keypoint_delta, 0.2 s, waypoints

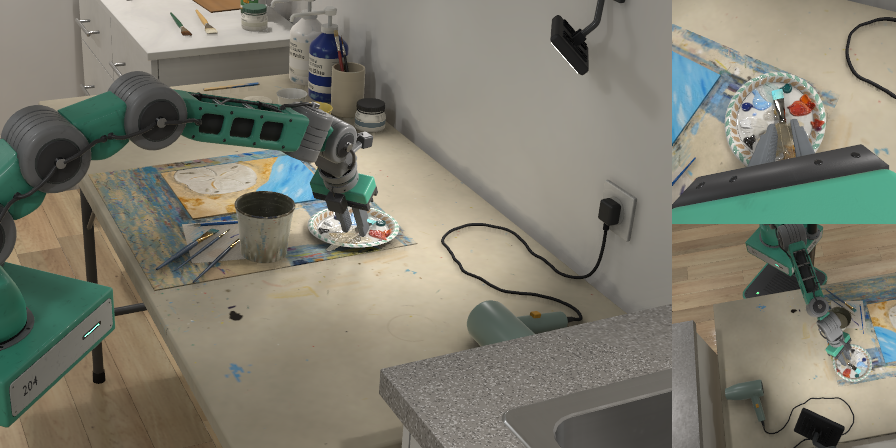R 71 964 1903, 22 87 44, 90 0 -44, 25. Camera 994, 2 45 89, 100 -4 0

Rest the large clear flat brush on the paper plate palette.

R497450493469501516532500486
